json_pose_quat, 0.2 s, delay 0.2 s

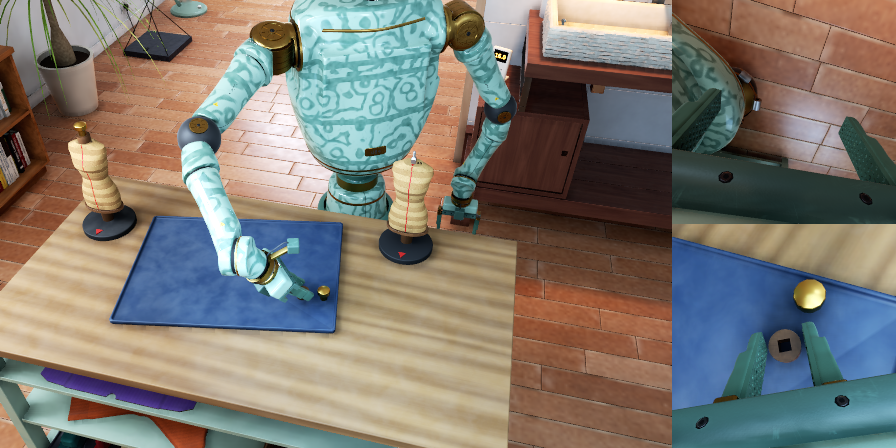R 522 -289 867, -14 63 -76, 98 21 0, 34. L 12 358 462, 0 0 -100, 47 88 0, 110. Base. Camera 1453 -477 1862, -73 21 -65, 27 96 0
{"right": {"position": [0.522, -0.289, 0.867], "rotation": [0.268, -0.589, -0.731, -0.218], "gripper": 0.034}, "left": {"position": [0.012, 0.358, 0.462], "rotation": [0.001, -0.244, -0.970, 0.001], "gripper": 0.110}, "base": [0.000, 0.000, 0.000]}

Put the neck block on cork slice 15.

{"right": {"position": [0.522, -0.289, 0.879], "gripper": 0.022}}
